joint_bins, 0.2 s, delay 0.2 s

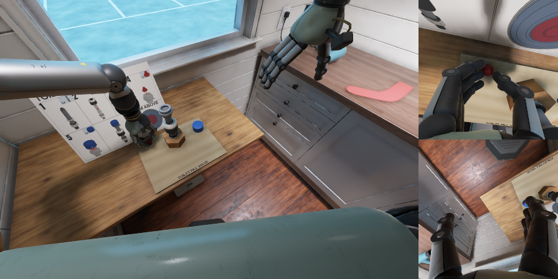R joints -19 146 41 108 -76 51 55, 462 -265 1210, 0 0 -100, 0 100 0, 126, tips 0 -75 145, 23 74 147, 0 74 147, -23 74 147. L joints 108 36 -125 100 -64 10 -85, 540 230 885, 0 1 -100, 55 -83 0, 14, tips 0 17 145, 23 -14 147, 0 -15 147, -23 -14 147. Torso joints 721. Camera 127 -8 1437, 57 -6 -82, -11 -99 0

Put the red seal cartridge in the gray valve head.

128 128 128 128 128 128 128 255 128 128 128 128 128 128 128 128 128 128 128 128 128 128 128 128 128 128 128 17 128 130 129 128 127 129 128 127 129 128 128 128 128
